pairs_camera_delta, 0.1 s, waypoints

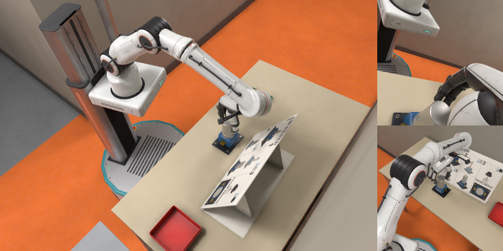R 168 -11 1203, 8 59 80, -34 -74 58, 62, tips 21 25 177, 33 108 178, 9 108 178, -14 57 94, -30 55 85. Base. Camera 1103, -9 -60 -80

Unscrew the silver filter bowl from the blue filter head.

position x=-1 y=+2 z=-1 rotation rx=+0.1 ry=+0.6 rz=+0.9 grip=-30 thumb thumb_x=+0 thumb_y=+9 thumb_z=+0 index index_x=+0 index_y=-7 index_z=+0 middle middle_x=+0 middle_y=-6 middle_z=+0 ring ring_x=+0 ring_y=+0 ring_z=+0 little little_x=+0 little_y=+0 little_z=+0 | base forward=+0 left=-1 turn_left=+0.0
